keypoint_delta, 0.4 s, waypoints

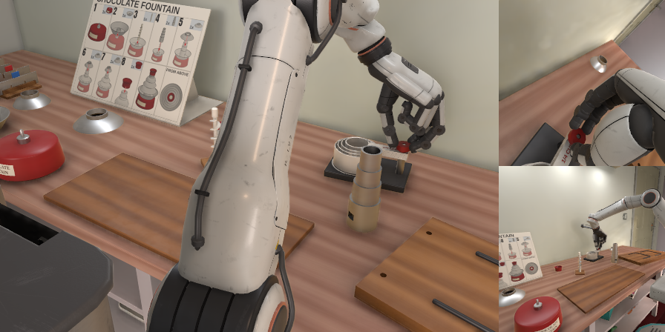R 321 458 901, 0 100 0, 96 0 -29, 19, tips 15 46 176, 34 84 177, 9 88 178, -14 61 79, -31 60 72. Base. Camera 553, 0 50 87, 100 0 0

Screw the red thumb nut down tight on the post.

R500506499517500500482500495t521530489i497489496m499483492r499500500l501500500 B500500500
